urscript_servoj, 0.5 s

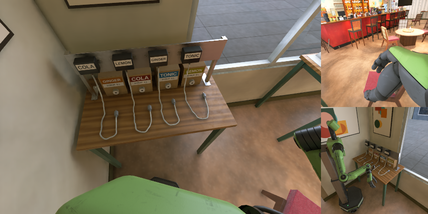R joints -7 57 113 -110 146, 383 -563 309, 44 -47 -77, -63 -77 11, 54, tips 15 12 124, 23 81 125, 7 81 125, -10 40 66. Torso joints 921. Base. Head 14 57. Camera 119 16 814, 53 13 -84, 23 -97 0
servoj([-0.1202, 0.9923, 1.9656, -1.9273, 2.5434])
rq_move(111)
set_thumb([0.015, 0.012, 0.124])
set_index([0.023, 0.081, 0.125])
set_middle([0.007, 0.081, 0.125])
set_ring([-0.010, 0.040, 0.066])
set_torso([0.921])
set_base([0.000, 0.000, 0.0000])
set_head([0.2359, 0.9883])

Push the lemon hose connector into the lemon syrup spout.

servoj([-0.1053, 0.9655, 1.9651, -1.9575, 2.5437])
rq_move(110)
set_index([0.023, 0.082, 0.125])
set_middle([0.007, 0.082, 0.125])
